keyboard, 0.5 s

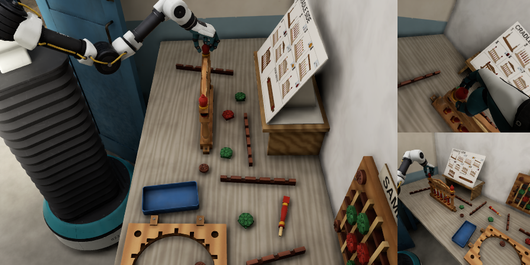R -23 783 1192, 0 100 1, 96 0 28, 33, tips 14 22 124, 23 70 125, 6 69 125, -10 43 56, -22 42 51. Base. Camera 1024, -5 73 68, 100 6 0

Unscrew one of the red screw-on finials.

> e50 x1 index 0 1 0 middle 0 1 0 ring 0 0 2 little 0 -1 2
